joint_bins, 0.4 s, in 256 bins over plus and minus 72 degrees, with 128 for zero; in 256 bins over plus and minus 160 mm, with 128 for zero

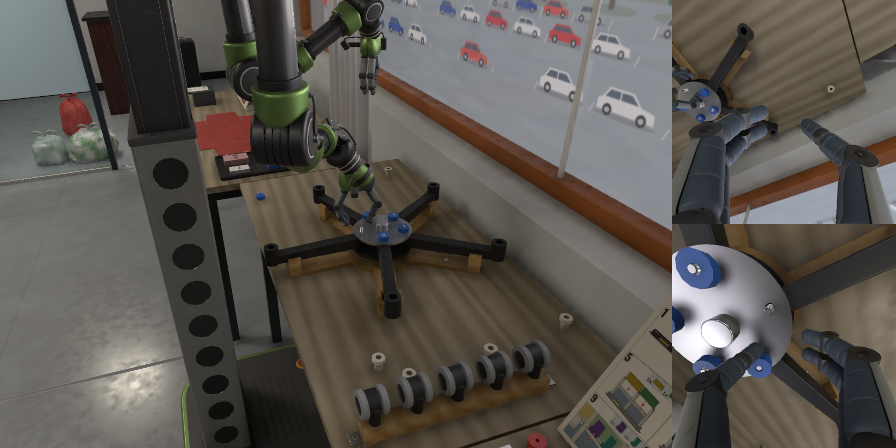R joints -61 -6 81 -42 -71 -88, 308 40 97, 1 2 -100, -95 32 0, 42, tips 0 -32 146, 12 27 146, -12 27 147. L joints 4 -3 124 -30 -93 -139, 451 300 362, 0 0 -100, 58 81 0, 36, tips 0 27 146, 12 -26 146, -12 -26 147. Torso joints 797. Base. Camera -85 -1026 740, 26 83 -50, 95 -32 -3

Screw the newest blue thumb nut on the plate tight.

127 136 120 128 127 129 71 128 129 128 128 128 128 128 128 128 128 128 127 128 128 128 73 128 128 128 128 128 128 128 128 128 128 128 128 128
